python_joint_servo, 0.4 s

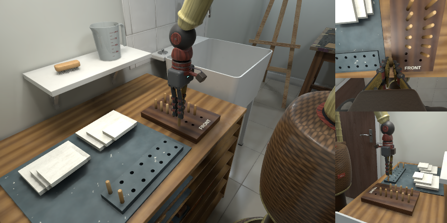R joints -17 17 40 98 2 25 5, 499 149 864, 0 1 -100, 18 -98 -1, 9. Torso joints 265. Base. Camera 42 613 1310, 62 -55 -56, -67 -75 -1
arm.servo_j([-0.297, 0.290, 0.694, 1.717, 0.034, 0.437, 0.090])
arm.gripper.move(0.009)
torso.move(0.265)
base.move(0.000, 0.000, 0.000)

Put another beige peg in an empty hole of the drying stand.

arm.servo_j([-0.174, 0.335, 0.703, 1.682, 0.007, 0.417, -0.009])
arm.gripper.move(0.000)
